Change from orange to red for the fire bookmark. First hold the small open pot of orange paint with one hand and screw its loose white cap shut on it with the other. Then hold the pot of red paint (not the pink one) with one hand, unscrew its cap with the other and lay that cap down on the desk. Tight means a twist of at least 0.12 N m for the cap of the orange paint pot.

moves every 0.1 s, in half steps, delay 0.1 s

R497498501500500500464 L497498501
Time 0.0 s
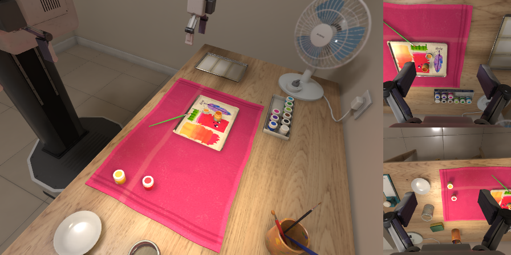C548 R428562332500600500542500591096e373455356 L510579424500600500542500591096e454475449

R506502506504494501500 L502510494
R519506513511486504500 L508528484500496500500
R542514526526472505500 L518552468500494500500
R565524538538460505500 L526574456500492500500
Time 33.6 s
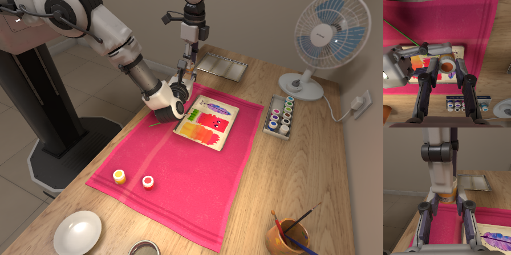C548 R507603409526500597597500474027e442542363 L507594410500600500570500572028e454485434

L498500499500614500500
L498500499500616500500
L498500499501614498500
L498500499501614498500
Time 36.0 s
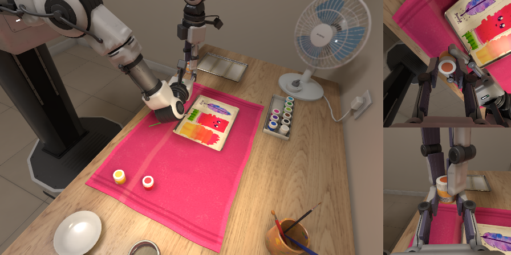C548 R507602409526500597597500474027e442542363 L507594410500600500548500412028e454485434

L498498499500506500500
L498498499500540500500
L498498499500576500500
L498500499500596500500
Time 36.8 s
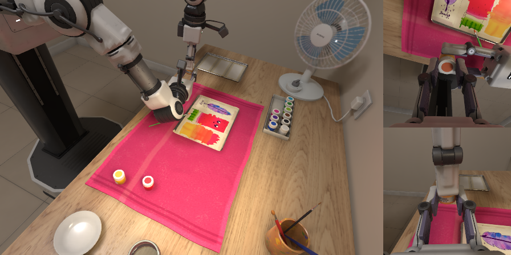C548 R507602409528500596596500472027e442541364 L507594410499600500483500401028e454485434

L498498499499506497500
hold
hold
L498498499500504500500
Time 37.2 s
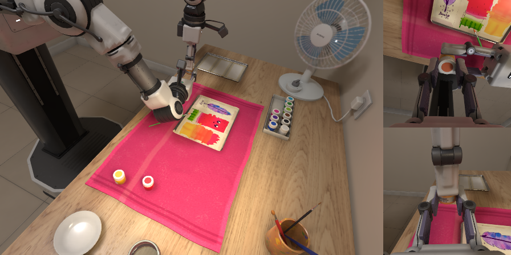C548 R507602409528500596596500472027e442541364 L507594410500600500482500402028e454485434

hold
hold
R495498502500494500533
hold
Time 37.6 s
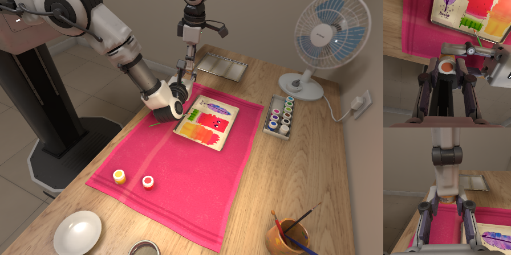C548 R506603409527500596596500473039e442541364 L507594410500600500481500402028e454485434

R497498501500496500500
hold
hold
hold
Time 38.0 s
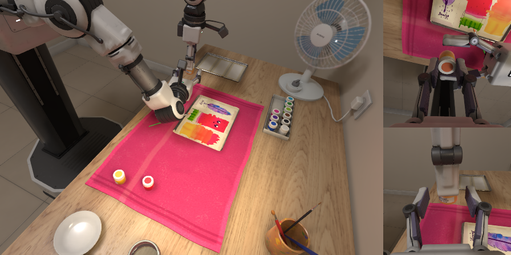C548 R507603409526500597597500474060e442542363 L507594410500600500481500402028e454485434

L497488501
L498468499
L510454491
L529454474
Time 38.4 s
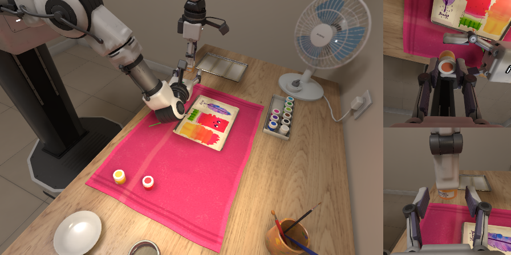C548 R507603409526500597597500474060e442542363 L507589409500600500481500402028e453483435

R493500495496498505488 L549480458
R490508488490496511500 L564518447
R480516474479494522500 L567552445500498500500
R468524459468490535500 L563572449
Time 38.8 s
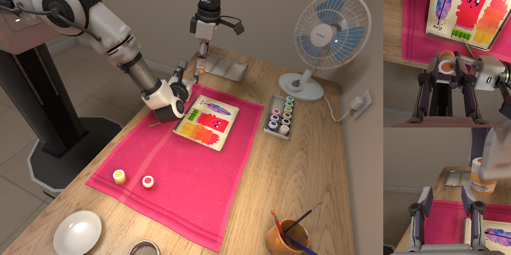C548 R504605406522512597597508477048e442539362 L521593398499600501481501402028e461494432

R459528438458490544500 L558580451
R451532418450492550500 L553584453
R448534402444496550500 L550588456
R450532392441500547500 L544596461497498497500
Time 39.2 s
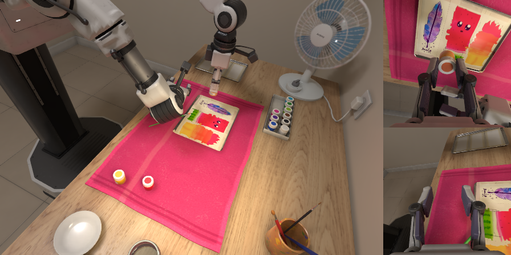C548 R495612389509548587591531474048e440527356 L532610389499600501482501402028e472517429

R454530387442504543500 L532594471
R456526382442506536500 L518588485
R461522379442510530500 L506568496
R464518376444512524500 L498548499
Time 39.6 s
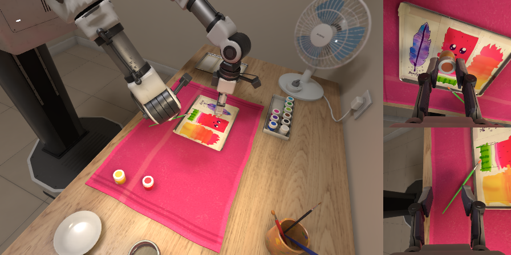C548 R488617369499575566582539458048e436518350 L536625386499600500482500402028e476538428

R469516374444514520500 L496526501
R472514373445514516500 L495510502
R479510371445514510500
R483506370447516504500
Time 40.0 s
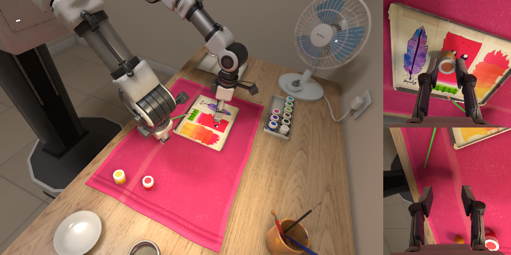C548 R483620343495593537572529437048e433513344 L536628386500600500482500402028e476541428

R487500376449516501500
R492496388455514496500
R494494411462510495500
R497492433470508494500
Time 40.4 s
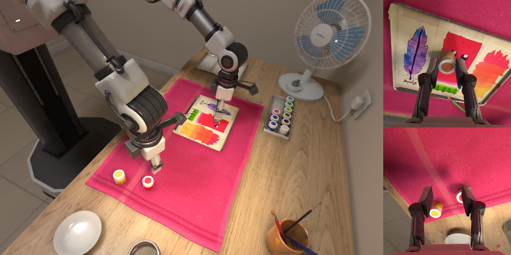C548 R481620321498600508566507425048e430510339 L536628386500600500482500402028e476541428

R500494460482506496500
R500496483490502498500
hold
hold
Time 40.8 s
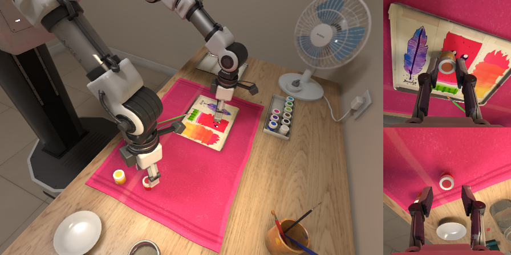C548 R481619315500600500564500423048e429509338 L536628386500600500482500402028e476541428

hold
R497498501
hold
L496498505
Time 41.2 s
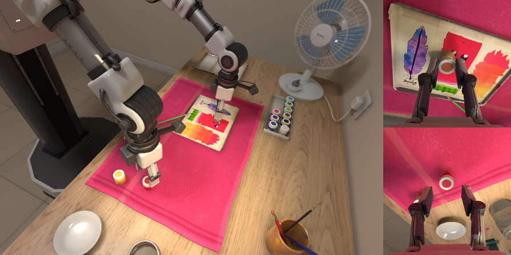C548 R481619315500600500564500423048e429509338 L536628386500600500482500402028e476541428

hold
hold
hold
R497510501 L497498503500500500520
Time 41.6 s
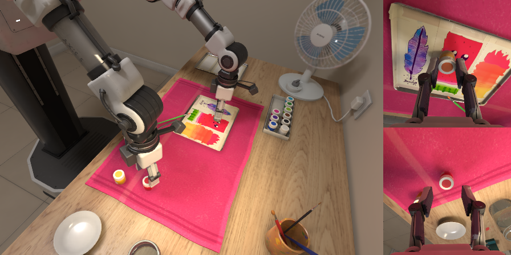C548 R481619315500600500564500423048e429509338 L536628386500600500482500402028e476541428

R497524501 L497496503
R497534503 L497480503
R499534502 L494462504
R497528503 L486442510
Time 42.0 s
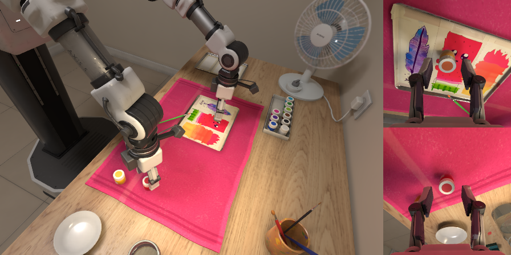C548 R481625316500600500564500423048e431513338 L536625386500600500482500402048e476538428

R497520501501500498460 L477434517
R497510503500500500460 L471444521
R497502501500500500460 L472466520
R499498502500500500471 L482486515
